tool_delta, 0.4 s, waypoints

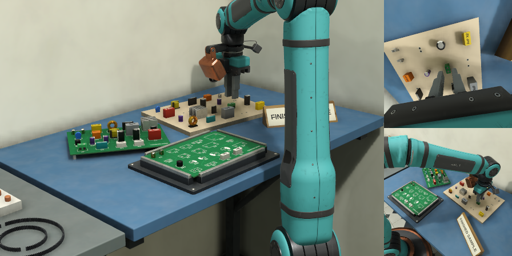R 115 540 1883, 0 100 -1, 61 0 -79, 20. Base. Camera 601, 0 33 95, 100 1 0

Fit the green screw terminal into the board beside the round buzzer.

R500500530500500500500 B500500500
